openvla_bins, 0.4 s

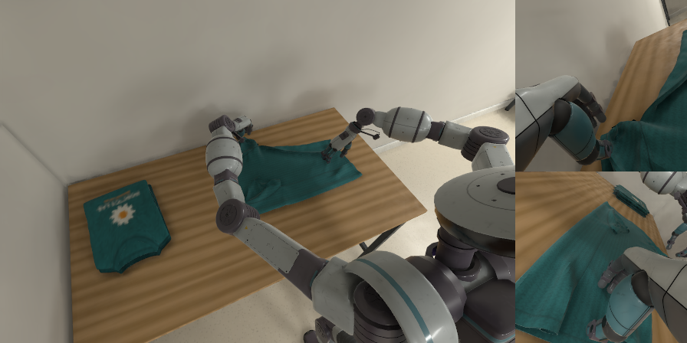R 397 -73 1366, -2 59 81, -93 29 -24, 65, tips 21 15 153, 30 100 155, 6 101 154. L -66 -185 1377, 7 42 91, -48 81 -34, 35, tips 21 -30 153, 30 -85 154, 6 -85 154. Base. Camera 1080, 3 -59 -81

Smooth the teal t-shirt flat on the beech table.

128 128 128 128 128 128 140 128 128 128 128 128 128 128 128 128 112 133 106 122 129 132 74 128 128 128 128 128 128 128 128 128 128 128 128
